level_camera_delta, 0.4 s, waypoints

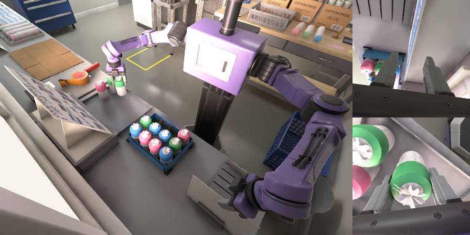R -313 683 825, 0 100 -1, 100 0 9, 60. L 178 537 142, -25 95 21, -64 0 -77, 45. Base. Camera 808, 4 77 63, 100 -5 0

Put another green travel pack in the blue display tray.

R560461443501500500495 L500500500500500500500 B500500500
